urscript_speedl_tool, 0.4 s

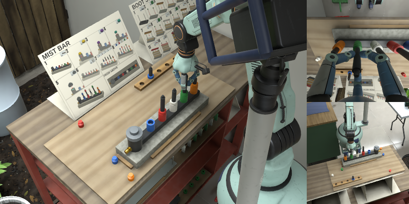R 120 913 953, 2 100 -1, -95 2 -31, 11, tips 0 -16 145, 11 6 145, -10 5 145. Base. Camera 1082, 0 73 68, 100 0 0

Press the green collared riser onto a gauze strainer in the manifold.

speedl(in_tool([0.000, 0.000, 0.001, 0.00, 0.00, 0.00]), a=5)
rq_move(220)
set_thumb([0.000, -0.052, 0.021])
set_index([0.062, 0.034, 0.033])
set_middle([-0.058, 0.033, 0.032])
set_base([0.000, 0.000, 0.000])
